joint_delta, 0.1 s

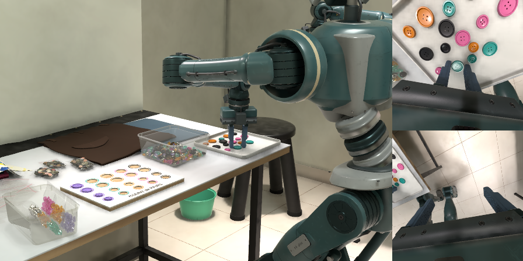R joints 108 73 -92 124 -77 100 -125, 352 -298 221, 0 0 -100, -5 -100 0, 110. L joints 82 23 -102 105 79 -77 51, 390 41 19, 0 0 -100, -55 -83 0, 29. Torso joints 306. Base. Camera -876 1332 602, 72 -63 -29, -66 -75 1

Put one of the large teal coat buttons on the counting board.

L500500500500500500500495 B500500500
